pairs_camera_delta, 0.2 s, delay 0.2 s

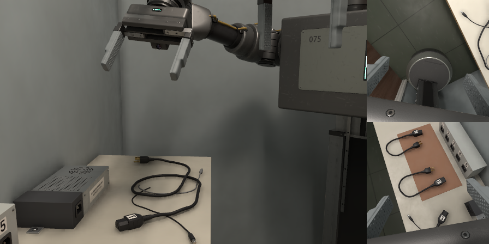R -71 -91 584, -27 85 -46, -95 -16 25, 110. L 176 -125 548, 1 98 17, -65 -13 75, 110. Camera 318, -1 -98 -17

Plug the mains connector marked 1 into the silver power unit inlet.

R: position x=-12 y=+39 z=-30 rotation rx=-8.0 ry=+10.2 rz=+0.0 | L: position x=+0 y=+0 z=+0
